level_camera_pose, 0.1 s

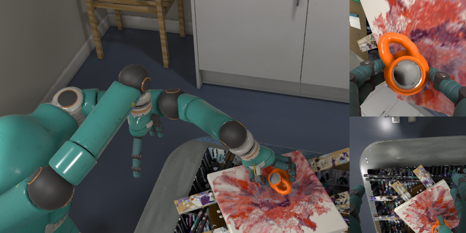R -152 963 928, 0 100 0, 31 0 95, 126, tips 0 -75 146, 12 74 147, -12 74 147. L 197 1148 972, 55 84 5, -83 54 11, 59, tips 0 37 145, 12 -38 147, -12 -40 147. Camera 1339, -6 67 74, 100 8 0
R462741482500600500531500595126t500500500i500500500m500500500 L549787493555584505417554511059t500500500i500500500m500500500

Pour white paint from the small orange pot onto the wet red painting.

L550786493564576512423562517044t500482496i500515498m500512499
